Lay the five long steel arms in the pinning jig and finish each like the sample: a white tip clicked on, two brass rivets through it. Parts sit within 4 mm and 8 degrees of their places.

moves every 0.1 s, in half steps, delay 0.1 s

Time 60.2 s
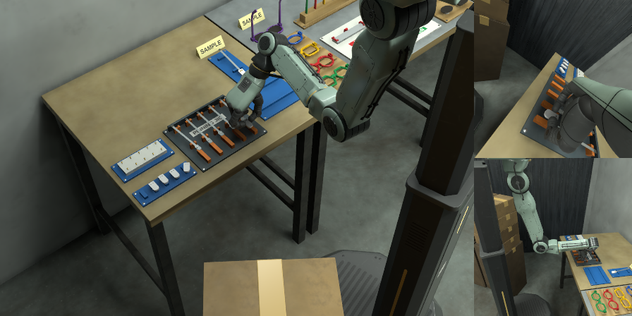C550 R492827562502600502419503442004t522540629i524572631m508554576r487551568e555771509

R502518504
R500510500
hold
hold
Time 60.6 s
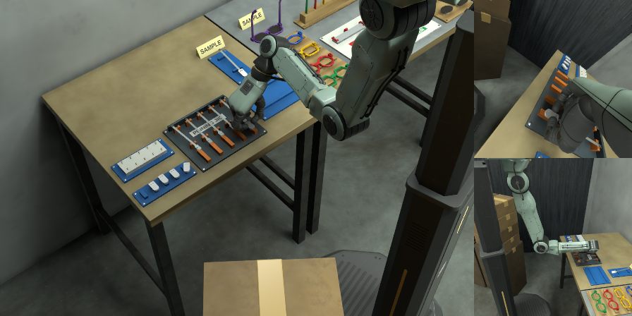C550 R493831563503600502419504442004t522540629i524572631m508554576r487551568e555771509

R500502504500498500500
R498502510
R494502514500498500500
R492502514
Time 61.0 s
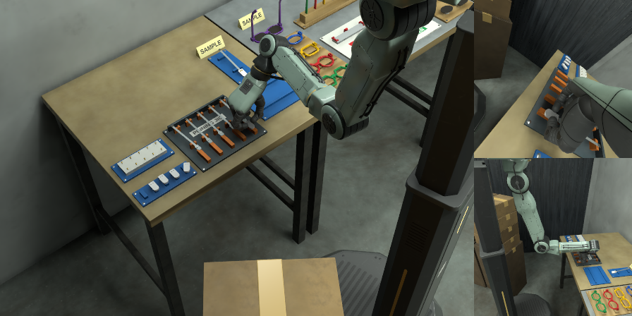C550 R492831564503600502419504441004t522540629i524572631m508554576r487551568e555771510

R490502514
R490502512t500505498i501495498
Rt500502499i500498499
Rt500499500i500501500
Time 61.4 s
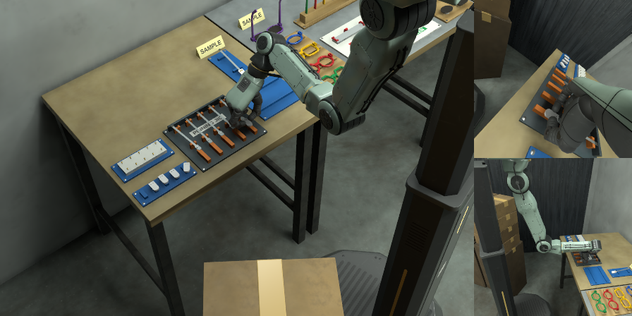C550 R490831566503600502420504440004t522540629i524572631m508554576r487551568e553770513

hold
Rt500499500i500502500
Rt500498500
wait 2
Rm500499504r500499503
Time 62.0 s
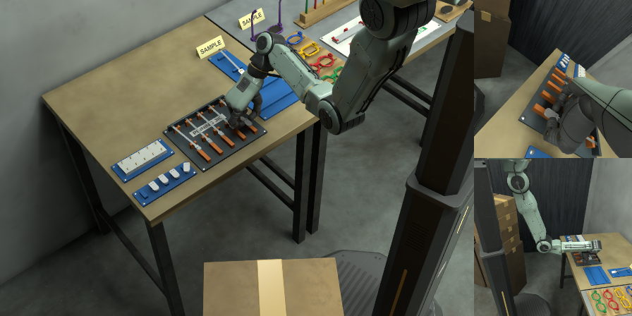C550 R490831567503600502420504441007t522538628i524574631m508554576r487551568e553770513

Rm500498508r500499506
Rm500498509r500499506
R500498500m500499508r500499507
R500486500m500500506r500499506
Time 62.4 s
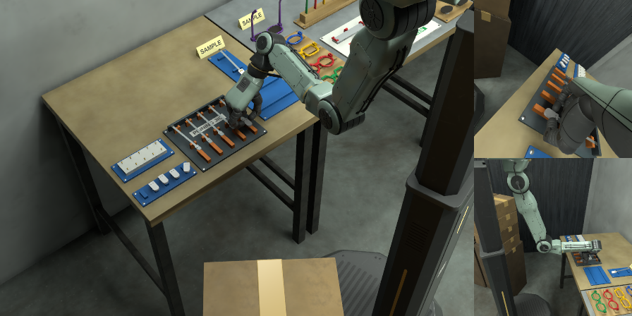C550 R490831567503600502420504441007t522538628i524574631m508552584r487550574e553770513

R496474496i500501500r500499505
R479472481
R461478463m499501501
R442490446
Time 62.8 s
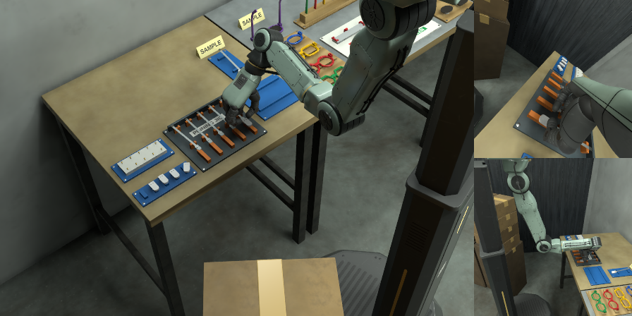C550 R487826564503600502420504441007t522538628i524575631m508552589r487549580e553770513

R426498436m500500501
R420500429
R420500427
R422500427498502502500
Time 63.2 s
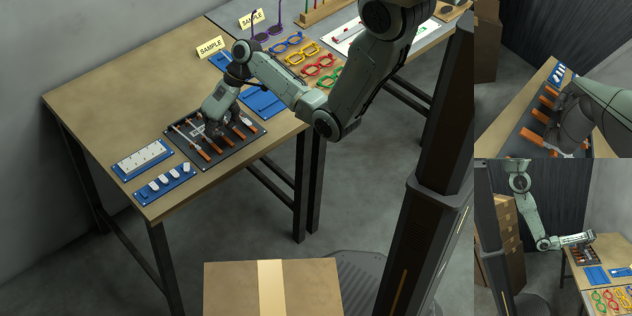C550 R471825550504600503420505440007t522538628i524575631m508552590r487549580e549770508

R422500429
R420500429
R420500429
R420500429
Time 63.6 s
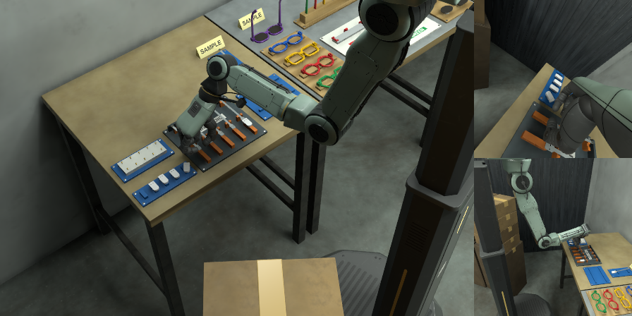C550 R454825534504600502419504441007t522538628i524575631m508552590r487549580e544770505

R420500429500502502500
R420500429
R420500429
R424500431
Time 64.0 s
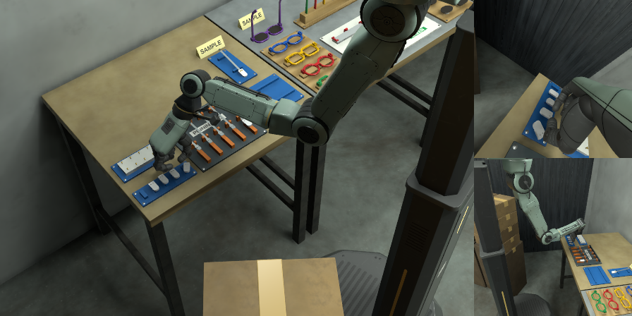C550 R437825518504600502419505442007t522538628i524575631m508552590r487549580e535768503

R430502438
R449506456
R469508475
R486506490
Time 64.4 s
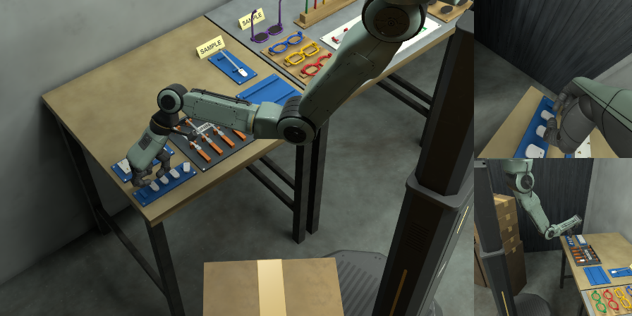C550 R424826507504600502419505442007t522538628i524575631m508552590r487549580e526764501

hold
hold
R502512500
R502522500500498500500
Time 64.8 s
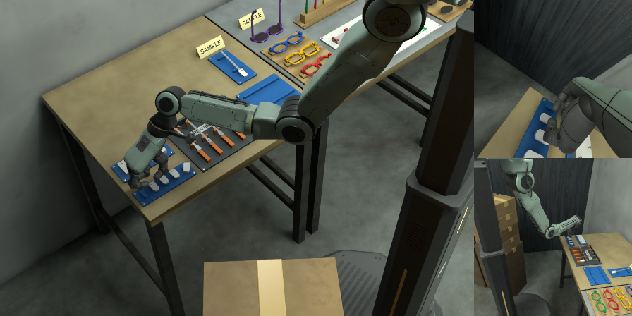C550 R423827506503600502419504442007t522538628i524575631m508552590r487549580e524764501

R502524500
R500520500
R500512500
hold
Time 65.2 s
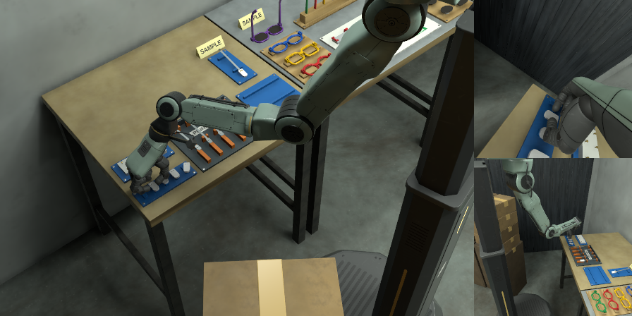C550 R423832506503600502419504441007t522538628i524575631m508552590r487549580e524763501

R500500500
Rt500501500i500498500
Rt500504500i500495500
hold
Rt500503500i501495500
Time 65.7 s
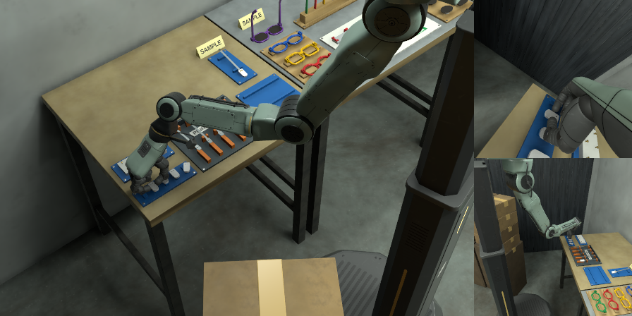C550 R423832506503600502419504441004t522540628i524572631m508552590r487549580e524763501

Rt500499500i500499499
Rt500502498i500496497m500500498r500500498
Rt501504498i501496497m500499496r500500496
Ri501496498
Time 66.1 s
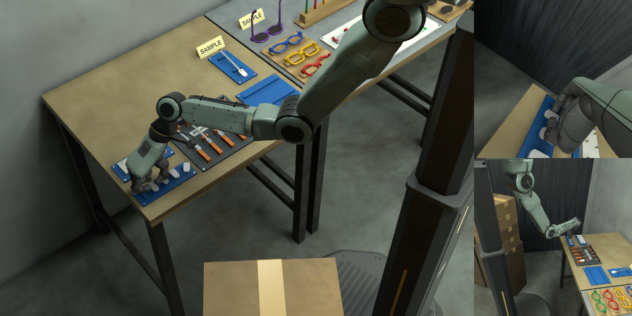C550 R423832506503600502419504441004t522539629i524571630m508552589r487549579e524763501

Rt501506498i501495498m500500496r500500496
Rm500500496r500500497
Rt501507497i501494498m500500496r500500497
R500498500m500500496r500501497
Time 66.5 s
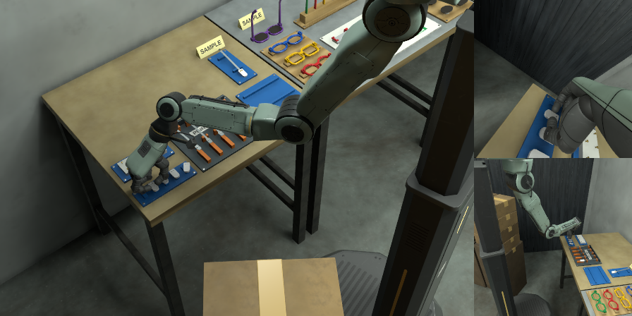C550 R423832506503600502419504441003t523539629i524571630m508552584r487549574e524763501

R502486500
R506474504m500500496r500501497
R521472519
R543478535m500501497r500501497
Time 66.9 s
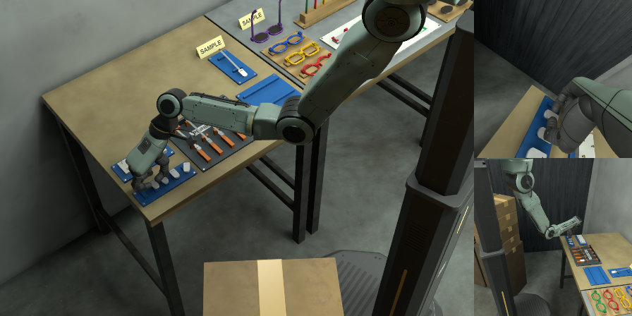C550 R424828507503600502419504441003t523540629i525571631m508552579r487550570e525764501

R562488552
R576496563
R584500567m500501499r500501499
R584502569
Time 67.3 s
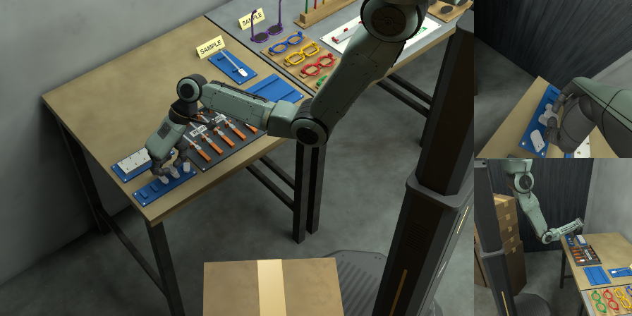C550 R438826519502600502419503441004t523540629i525571631m508553577r487551568e534768502

R584502569
R584500569
R584500569
R584502569
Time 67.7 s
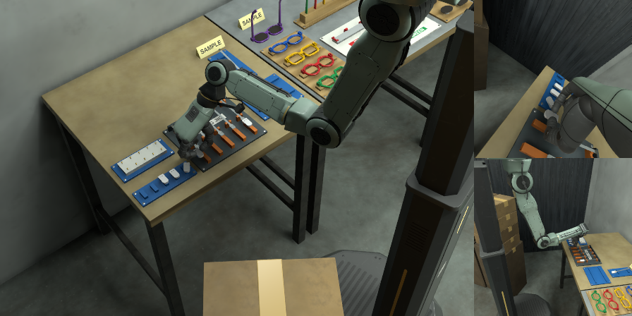C550 R457826534502600502419503441004t523540629i525571631m508554576r487552567e545770503

R584502569
R584502567500500498500
R578502565
R568504558
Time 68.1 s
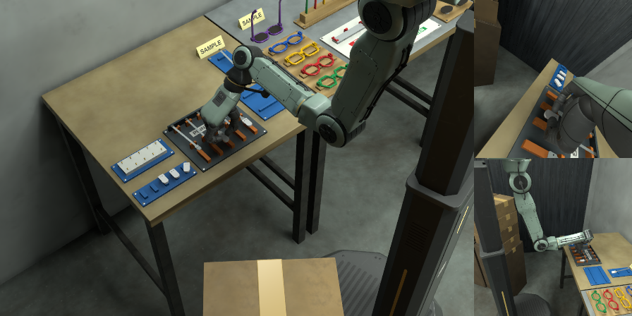C550 R473826547502600502419502441004t523540629i525571631m508554576r487552567e552772505

R547514542
R523522523
R508522508
R502518502
